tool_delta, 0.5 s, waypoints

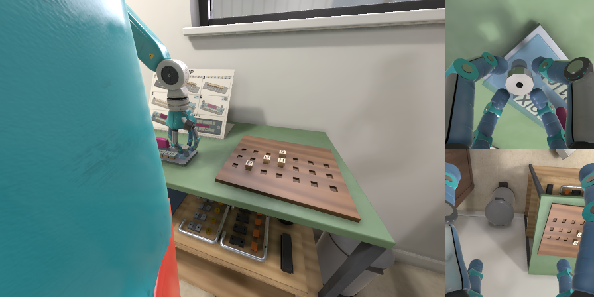R 377 -120 4, 0 100 0, -50 0 87, 126, tips 0 -73 123, 72 0 123, 0 72 123, -72 0 123. L -124 240 426, 0 100 1, -30 1 -95, 36, tips 0 24 123, 24 0 123, 0 -24 123, -24 0 123. Base. Head 60 30. Camera 290, 0 50 87, 100 0 0

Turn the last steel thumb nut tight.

R500500500 L500500500499500379501t500500500i500500500m500500500r500500500 B500500500
